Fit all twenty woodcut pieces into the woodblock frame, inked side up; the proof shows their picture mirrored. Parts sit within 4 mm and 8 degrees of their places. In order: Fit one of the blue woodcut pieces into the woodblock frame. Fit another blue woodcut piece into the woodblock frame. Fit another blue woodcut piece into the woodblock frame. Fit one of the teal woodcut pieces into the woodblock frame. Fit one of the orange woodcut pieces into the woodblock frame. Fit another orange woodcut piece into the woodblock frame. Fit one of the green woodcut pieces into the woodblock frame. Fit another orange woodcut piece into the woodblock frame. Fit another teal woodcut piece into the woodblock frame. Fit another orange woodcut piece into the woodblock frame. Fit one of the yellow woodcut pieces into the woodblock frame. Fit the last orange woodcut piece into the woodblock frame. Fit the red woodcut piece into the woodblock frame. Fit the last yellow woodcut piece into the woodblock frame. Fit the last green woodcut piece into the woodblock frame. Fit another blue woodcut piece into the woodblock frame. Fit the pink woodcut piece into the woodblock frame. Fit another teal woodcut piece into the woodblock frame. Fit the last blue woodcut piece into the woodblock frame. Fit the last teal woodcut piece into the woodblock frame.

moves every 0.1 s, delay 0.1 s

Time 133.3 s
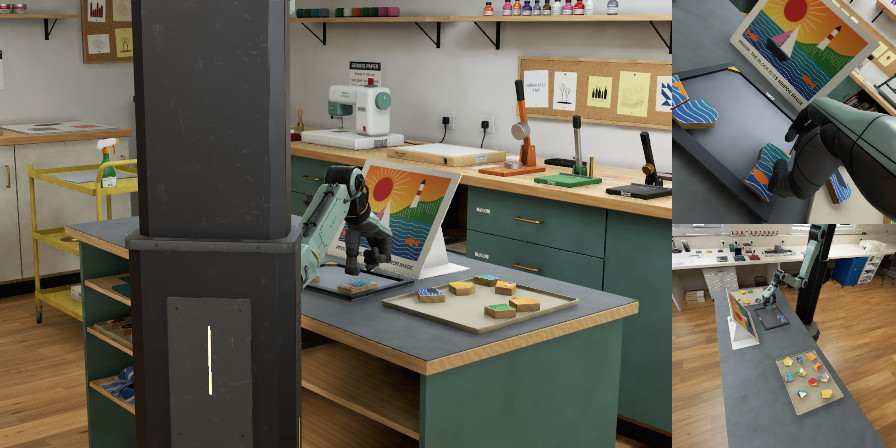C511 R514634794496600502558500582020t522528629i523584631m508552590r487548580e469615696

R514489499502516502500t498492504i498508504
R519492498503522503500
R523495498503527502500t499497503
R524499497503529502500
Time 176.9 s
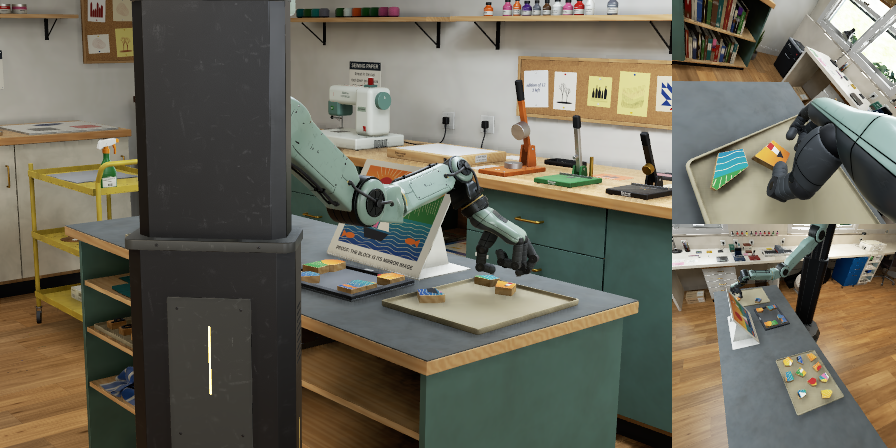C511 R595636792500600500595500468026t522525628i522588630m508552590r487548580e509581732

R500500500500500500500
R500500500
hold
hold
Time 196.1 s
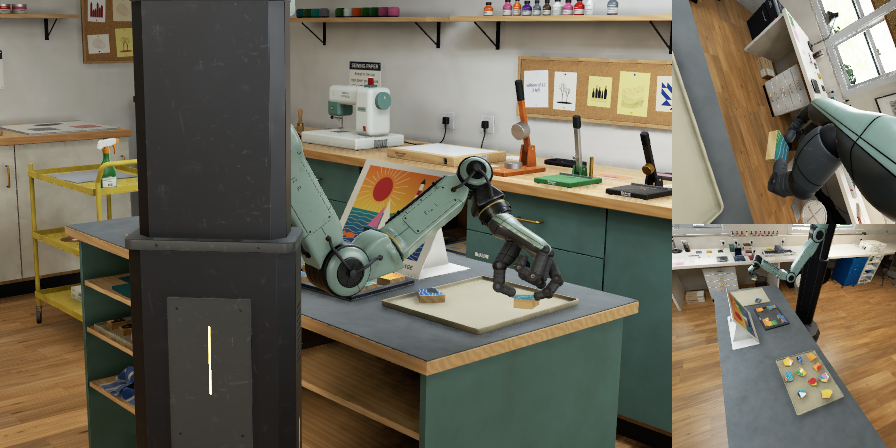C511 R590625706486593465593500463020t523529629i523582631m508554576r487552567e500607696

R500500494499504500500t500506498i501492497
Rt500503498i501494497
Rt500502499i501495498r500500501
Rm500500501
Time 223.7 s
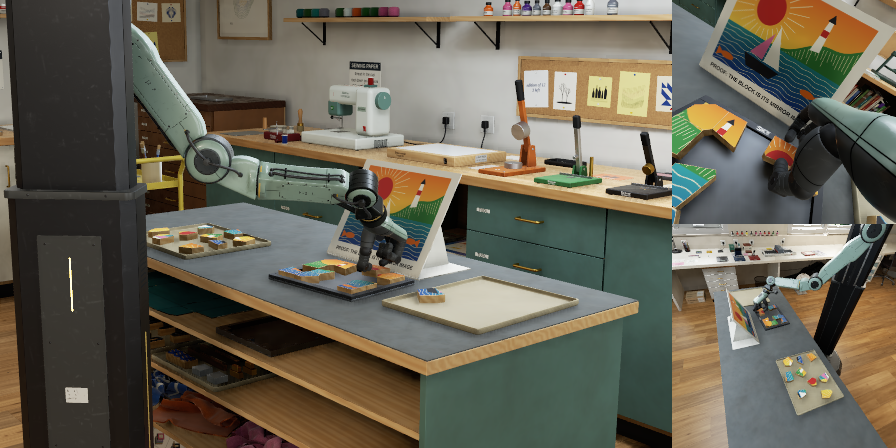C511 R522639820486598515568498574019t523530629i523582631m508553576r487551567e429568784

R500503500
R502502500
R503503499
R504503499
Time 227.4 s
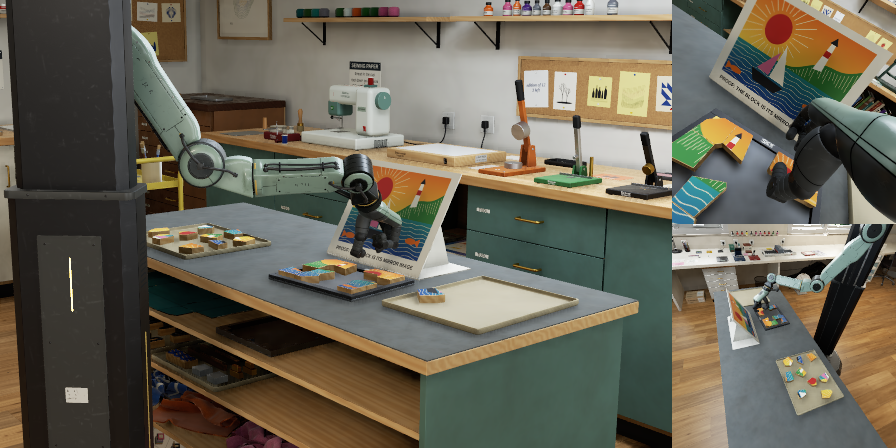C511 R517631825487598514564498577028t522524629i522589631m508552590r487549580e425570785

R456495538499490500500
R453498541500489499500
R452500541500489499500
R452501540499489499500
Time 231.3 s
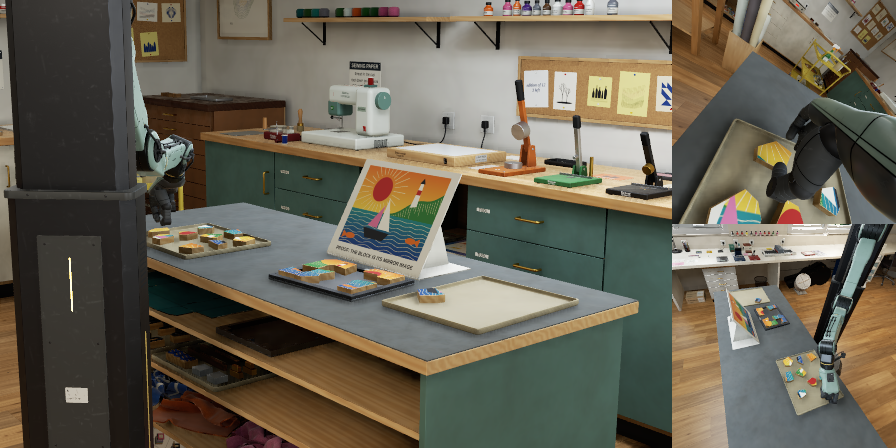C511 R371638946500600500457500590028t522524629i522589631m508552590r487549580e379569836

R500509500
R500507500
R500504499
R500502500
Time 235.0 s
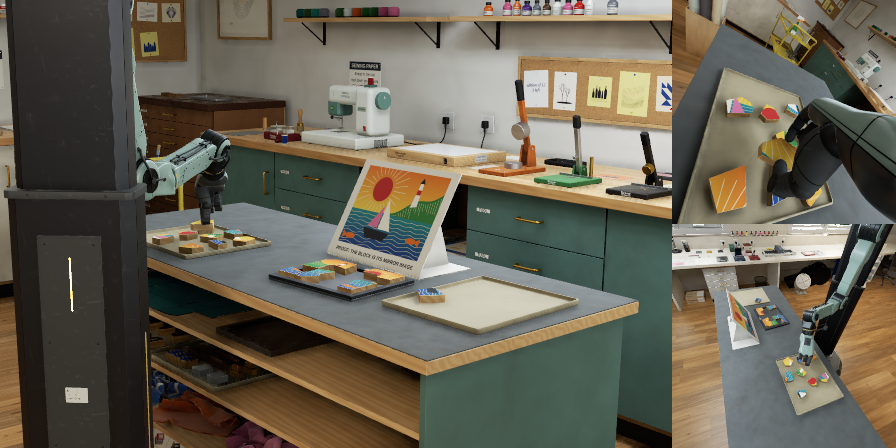C511 R410629908499600501484499599022t523527629i523583631m508554576r486551567e382582803

R546501455499510500500
R546501455499510500500
R547501455499510499500
R547501455498510499500
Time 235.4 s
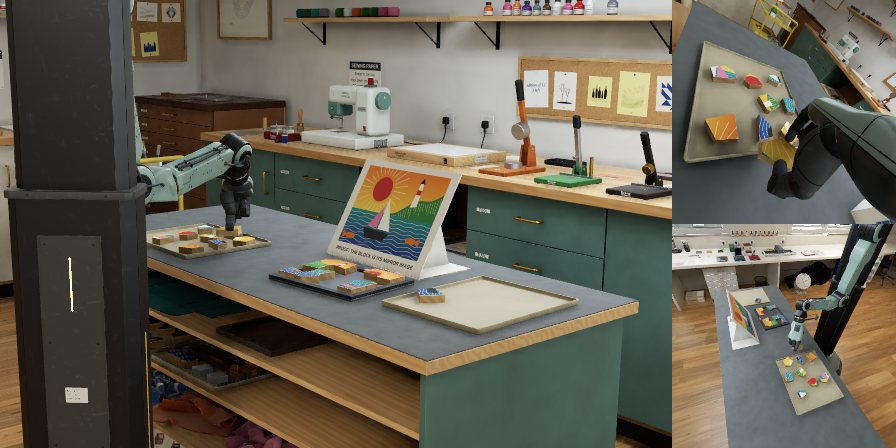C511 R431629888499600501500499600022t523527629i523583631m508554576r486551567e381584793

R546501455498510499500
R547500454499510499500
R547500454499510500500
R547501455499510500500
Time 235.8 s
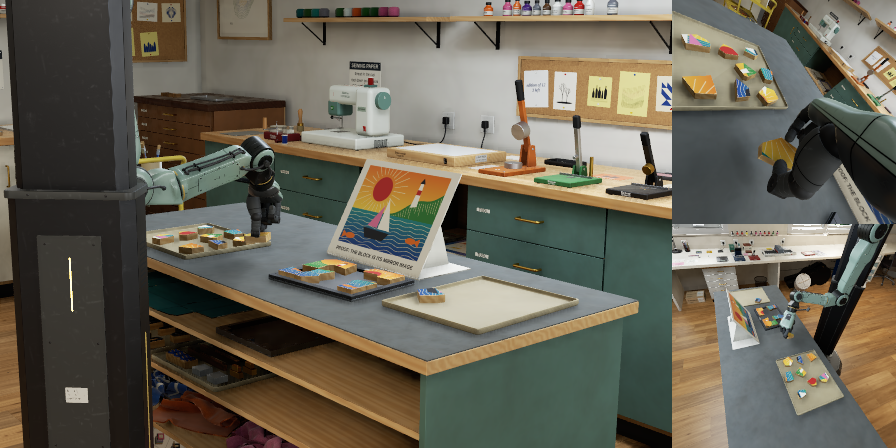C511 R451629868499600501515499599022t523527629i523583631m508554576r486551567e381584789

R547501455499510499500
R547500455499510499500
R546500455498510500500
R547500455498510499500
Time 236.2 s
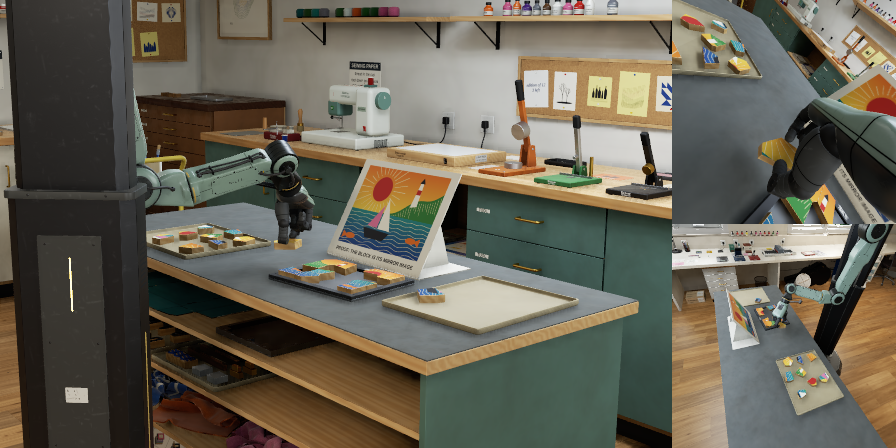C511 R472629849499600501530499596022t523527629i523583631m508554576r486551567e387583788

R547501455499510499500
R547501454499511500500
R547500454499511499500
R547500455499510499500
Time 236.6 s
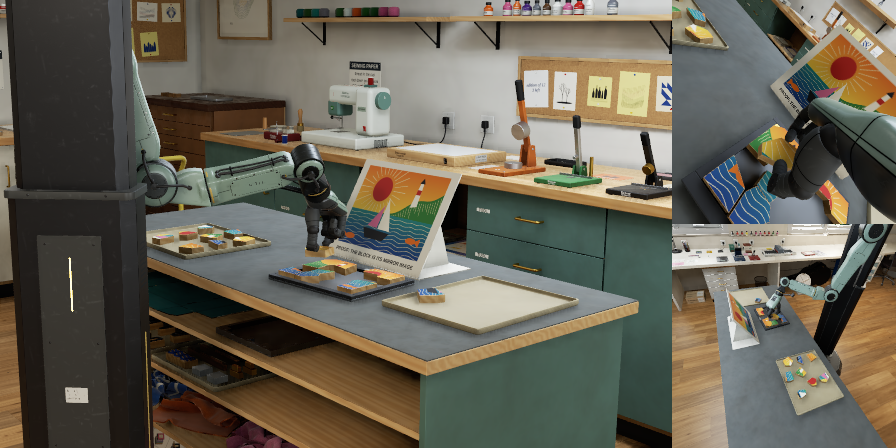C511 R492629829499600501544500590022t523527629i523583631m508554576r486551567e398581787

R547502455499510499500
R546505456499510499500
R538509462499508499500
R530511470499507500500
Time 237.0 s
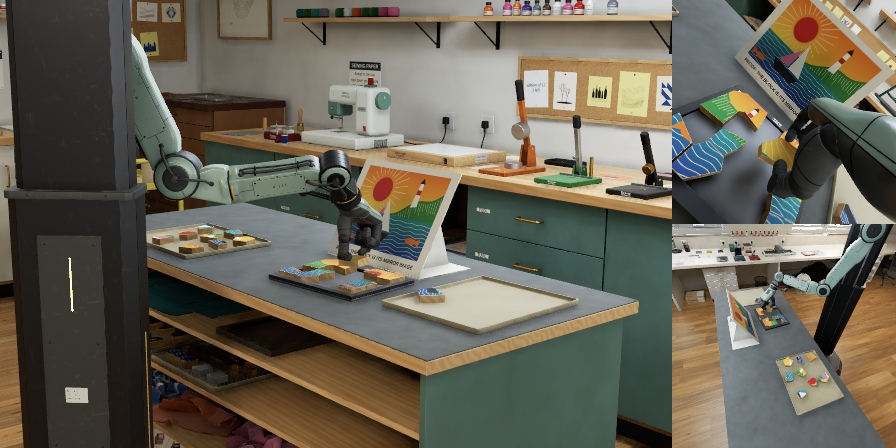C511 R512631810499600501557500582022t523527629i523583631m508554576r486551567e412577783

R520511480499505499500
R512508489499503499500
R505505495
hold
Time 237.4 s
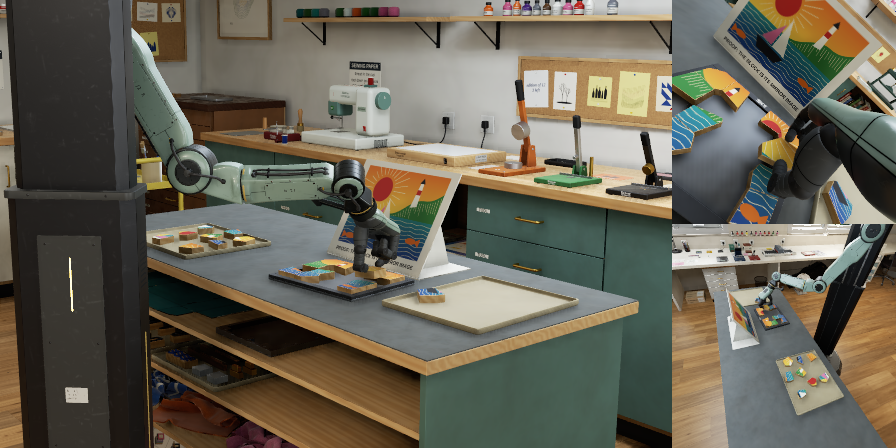C511 R520635803499600500562501579022t523527629i523583631m508554576r486551567e420573780

hold
hold
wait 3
R500501500501501500500
R500502501501502502500
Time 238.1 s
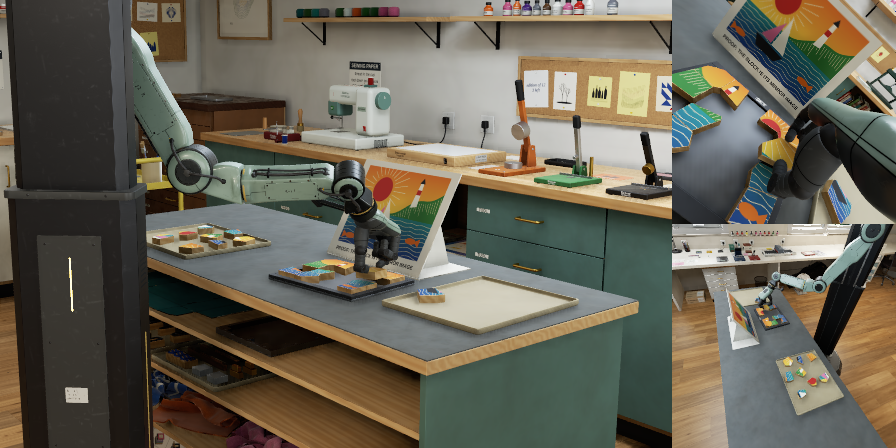C511 R520636802499600500562501579022t523527629i523583631m508554576r486551567e420573780

R500503501501502503500
R500504501
R500505500
R500504500
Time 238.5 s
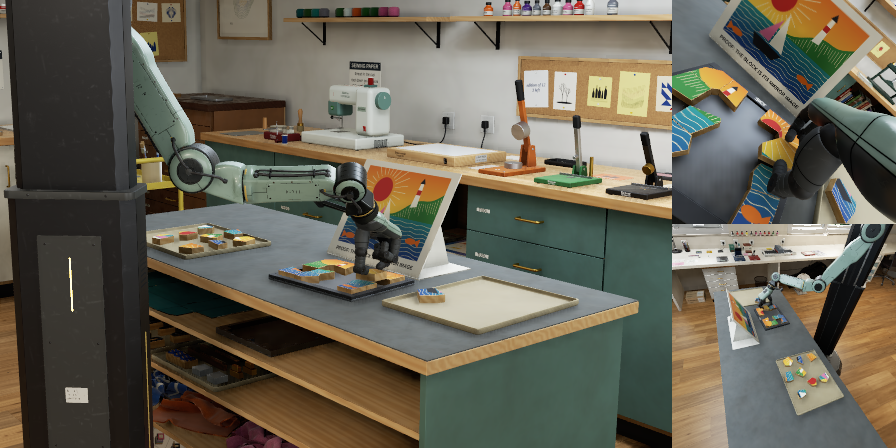C511 R520637803497600501564501577022t523527629i523583631m508554576r486551567e421572780

R499504500
R499505500
R499505500
R500504500
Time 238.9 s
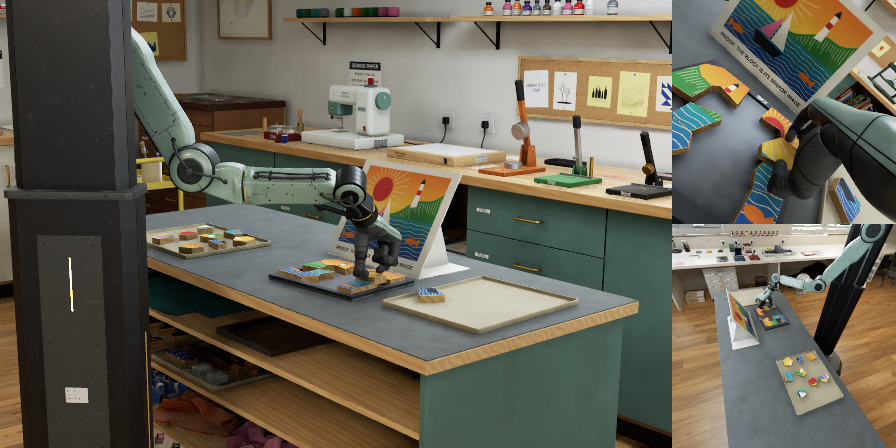C511 R520639803497600501564501577022t523527629i523583631m508554576r486551567e421572780

R501503500
R503501499
R504500497i501492498
R505500497
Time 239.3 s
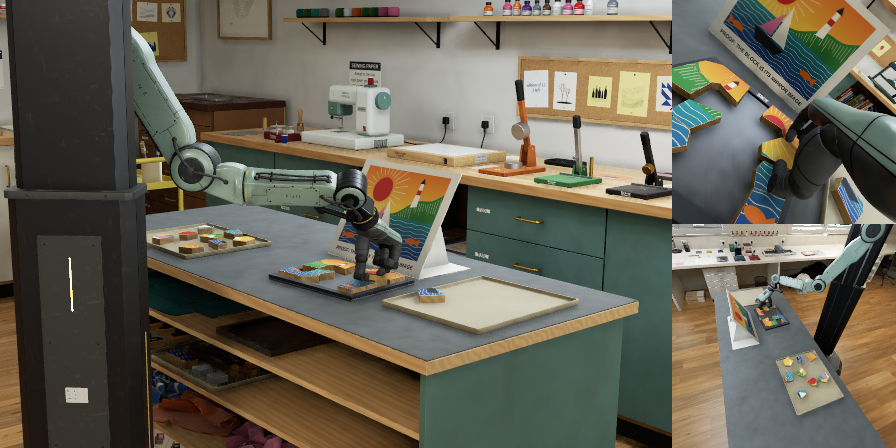C511 R521641803497600501564501577022t523527629i523583631m508554576r486551567e422572780

R504501498
R501501499
hold
R501501500500500500500
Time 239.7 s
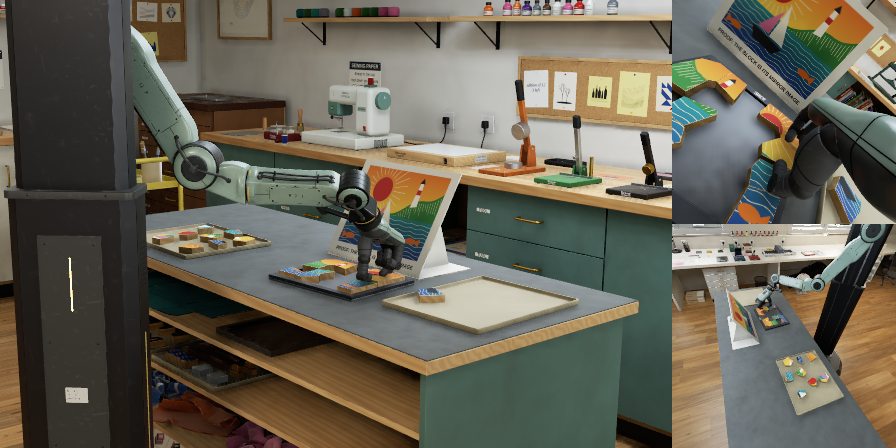C511 R522640802497600501563501577022t523528629i523583631m508554576r486551567e424571779

hold
hold
R500500500
hold
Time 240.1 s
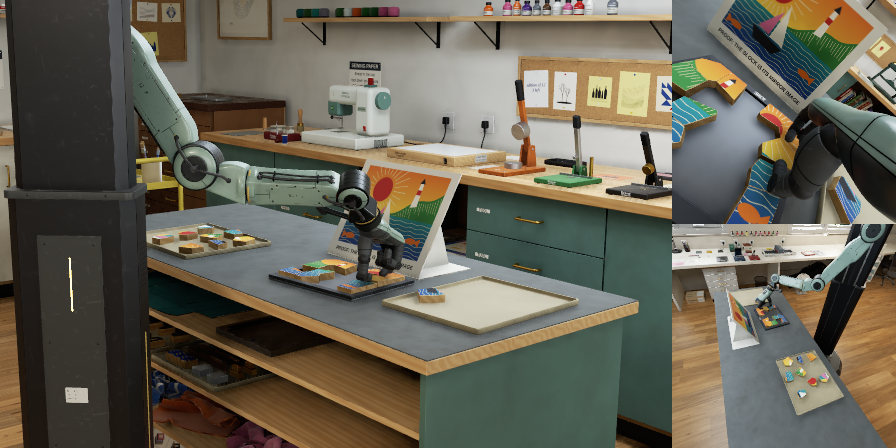C511 R522641802497600502563501577022t523528629i523583631m508554576r486551567e424571779

hold
hold
R500500500
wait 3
Rt499507497i501493498
Rt500503499i501497499
Rt500499500i500501500
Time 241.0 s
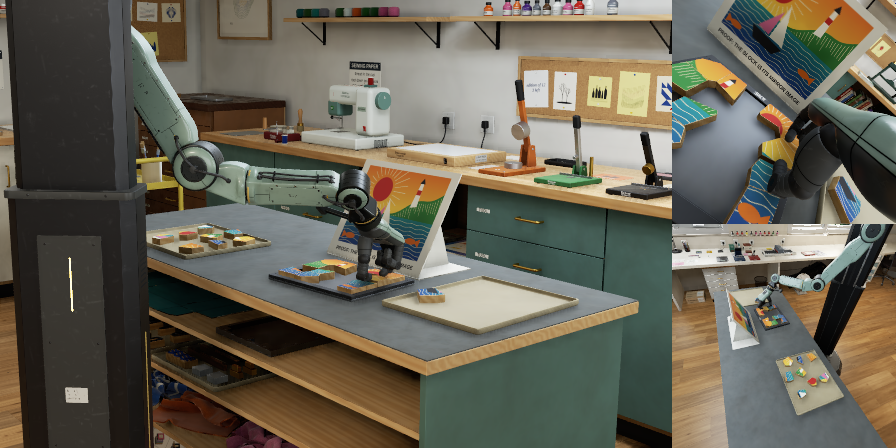C511 R522640802497600502563501577022t522528629i523583631m508554576r486551567e423571779

hold
hold
Rt500498500i499502500
Rt500497500i499503500
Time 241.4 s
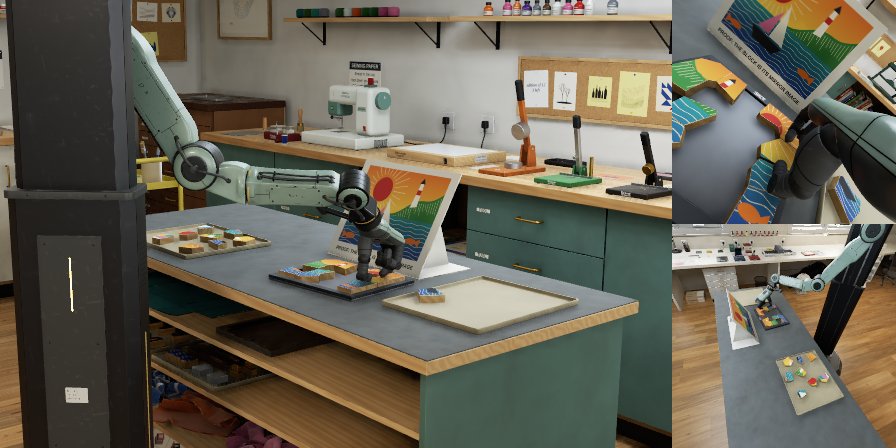C511 R522640802497600502563501577023t522527629i523583631m508554576r486551567e424571779

Rt500496500i499506500
Rt500498500i499506500
hold
hold
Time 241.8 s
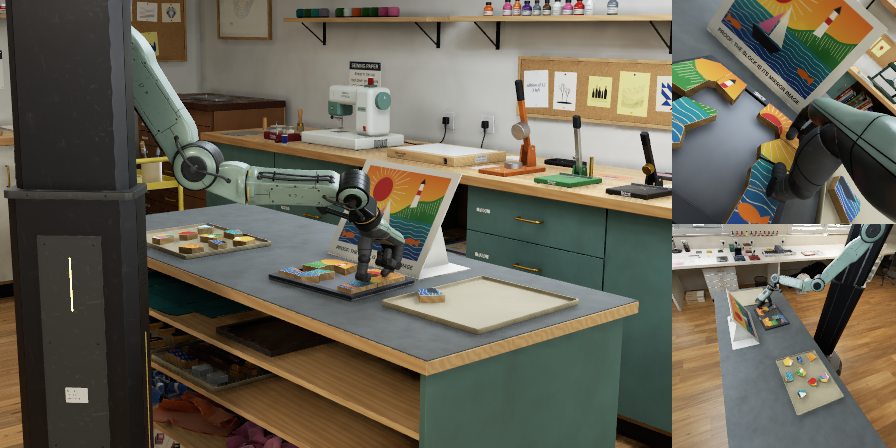C511 R522640802497600502563501577029t522523629i522589631m508554576r486551567e424571779

R500498500
R500495500
R501491500i500499500m500499504r500499504
R500489500m500499507r500499506
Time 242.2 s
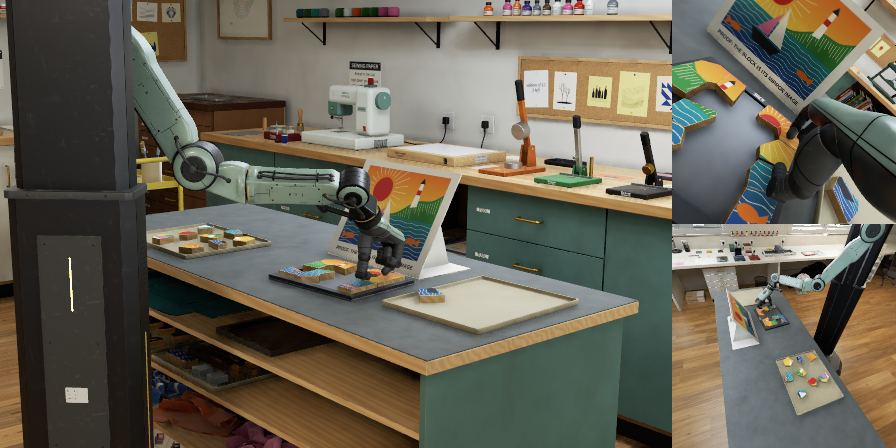C511 R522639802497600502563501577030t522523629i522591631m508554576r486551568e423571779

R500492500i500498499m500500507r501499506
Rt500501499m500500507r501499507
Rm500499506r501499506
Rm500499505r500499505
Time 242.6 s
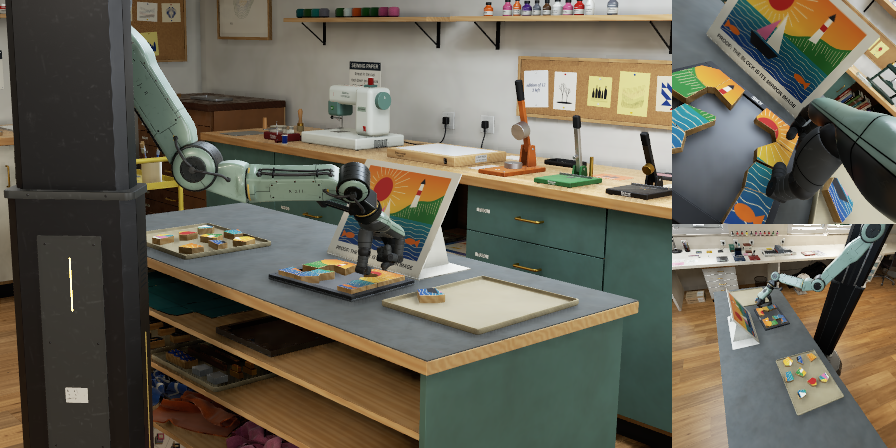C511 R522636802497600501563501577028t522524629i522589630m508553585r487549576e423571779

Rm500499504
R500499500m500500502
Re500505500
R500499500e499510500
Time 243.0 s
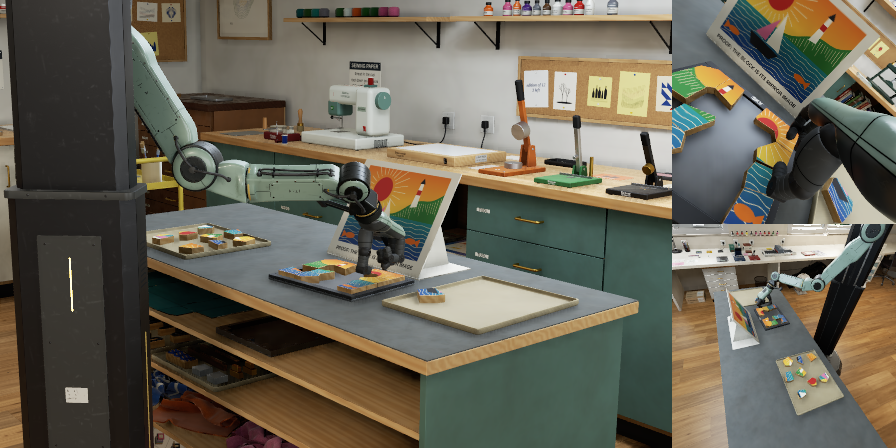C511 R522636802497600501563501577027t522524628i522589630m508552589r487549579e423571779

Re499514500
R500499500e500516500
Re500518500
Re501519500
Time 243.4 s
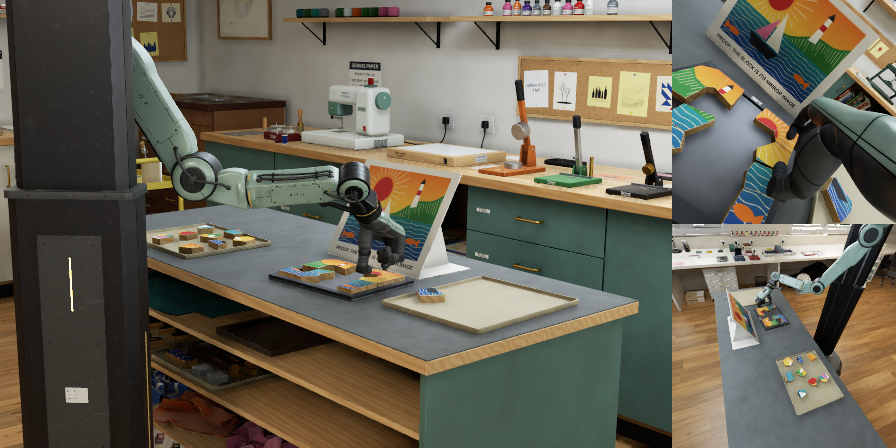C511 R522636802497600501563501577027t522524628i522589630m508552589r487549579e423577780

Re501518500
R500500500e502516500
Re502514500
Re502511500
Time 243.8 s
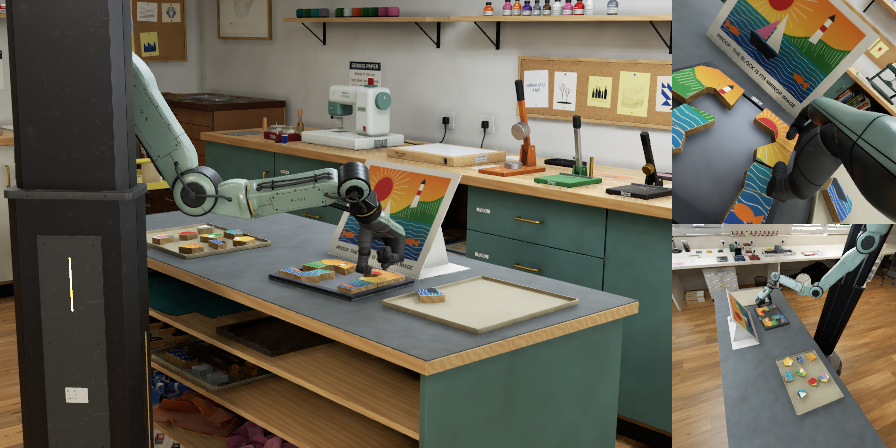C511 R522636802497600501563501577027t522524628i522589630m508553589r487549579e423585779

R500501500
hold
hold
R500500500
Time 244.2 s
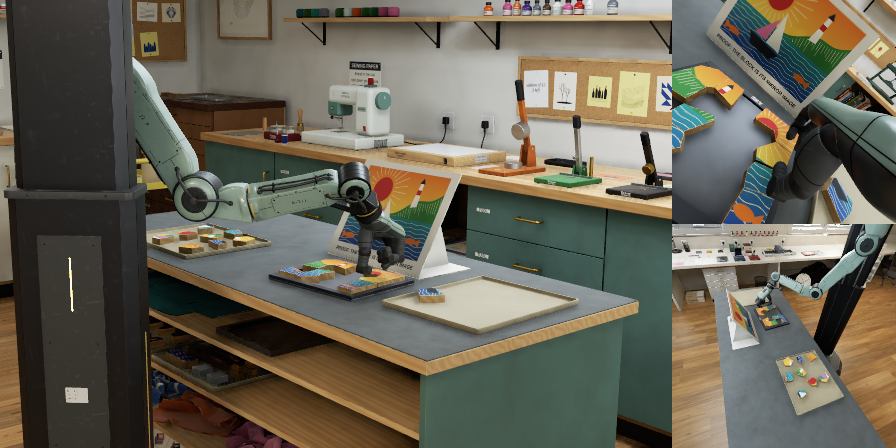C511 R522636802497600501563501577027t522524628i522589630m508553589r487549579e423588779

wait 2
R499495501t500499500
R496489502
R488483508
R479481516499500499500
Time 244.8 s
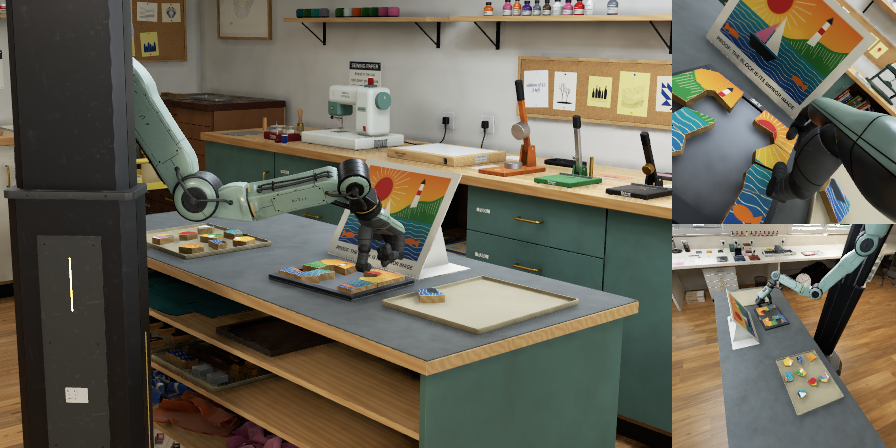C511 R522634802497600501563501577028t522524628i522589630m508553590r487549579e423588780

R467481526498499499500
R457482534498499499500
R453483536499499498500
R452485537499499498500
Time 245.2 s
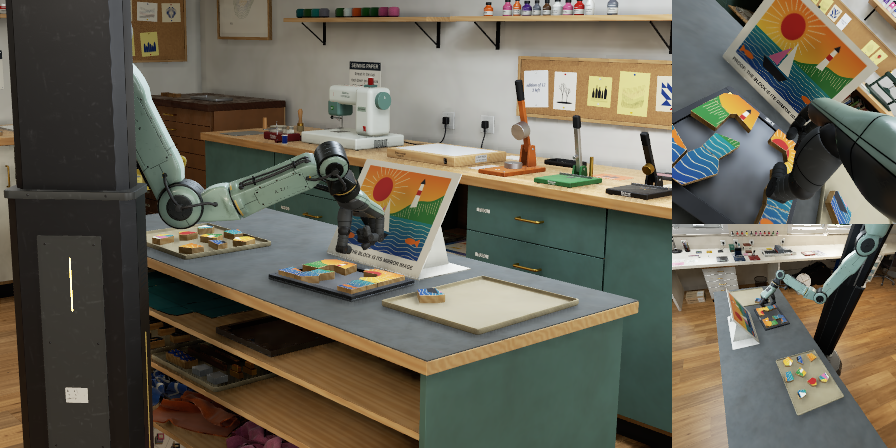C511 R508625812499600499563501578028t522523628i522589630m508553590r487549579e411594784

R452489538498499499500
R451494538498499499500
R451499538499499499500
R450502538499499499500
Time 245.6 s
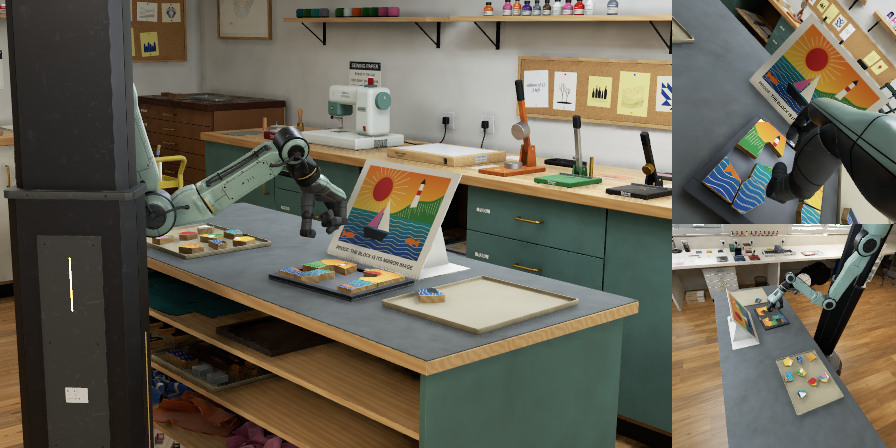C511 R487620828503600496562501578028t522523628i522589630m508553590r487549579e394599787

R451503538499499499500
R451504538499499499500
R454504536499499499500
R456503533499499499500
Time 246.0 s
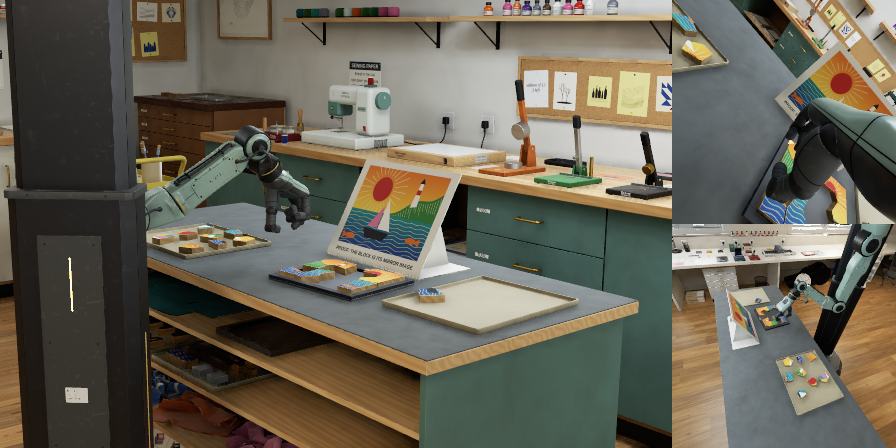C511 R465621845506600494562501579028t522523628i522589630m508553590r487549579e378601786

R458502532499499498500
R459502532
R459502531499499499500
R459503531499498499500
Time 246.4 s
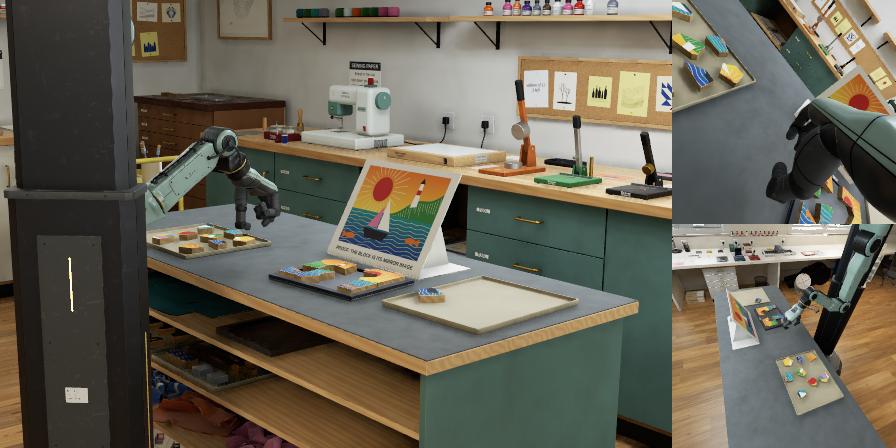C511 R446622859509599492561501579028t522523628i522589630m508553590r487549579e371601782

R459504531500498499500
R459506531500499499500
R460508530499499499500
R459510531499499499500
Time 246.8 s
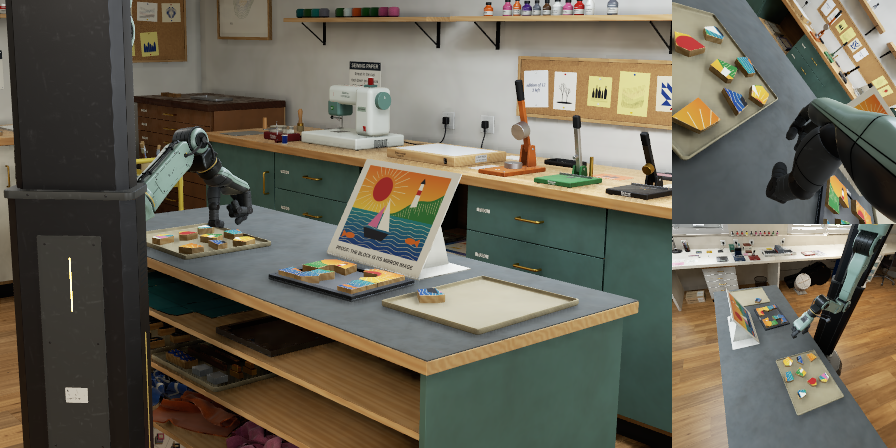C511 R428624872512599490560501580028t522523628i522589630m508553590r487549579e371601781

R457512532500499498500
R460515530500499499500
R468519523500499499500
R479520516
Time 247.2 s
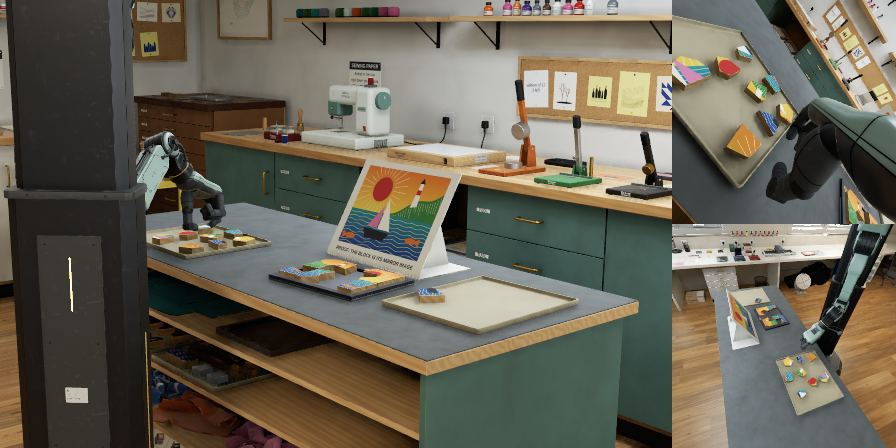C511 R409629886516598489559500581028t522523628i522589630m508553590r487549579e373601785

R488517508
R495511503500500501500
R499505501
hold
